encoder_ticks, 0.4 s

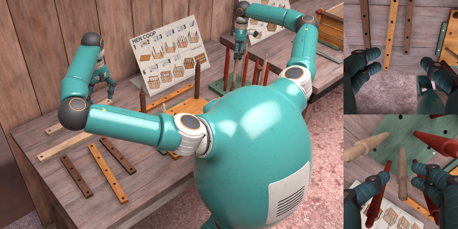R joints 92 78 -82 81 102 -86 -120, 512 -405 207, 1 0 -100, -79 62 0, 30, tips 0 -24 146, 12 23 146, -12 22 146. L joints 107 89 -79 104 -69 98 -45, 415 343 324, 0 1 -100, 9 -100 -1, 56, tips 0 37 146, 12 -36 147, -12 -36 147. Torso joints 480. Base. Camera -633 702 1179, 64 -41 -65, -54 -84 -1
3098,2940,1120,2967,3214,1071,679,30,0,-24,146,12,23,146,-12,22,146,3266,3058,1154,3230,1262,3165,1531,56,0,37,146,12,-36,147,-12,-36,147,480,0,0,2048

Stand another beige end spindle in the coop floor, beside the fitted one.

3098,2940,1120,2967,3214,1071,680,17,0,-16,146,12,17,146,-12,16,146,3266,3058,1153,3230,1262,3165,1531,55,0,37,146,12,-36,147,-12,-36,147,480,0,0,2048
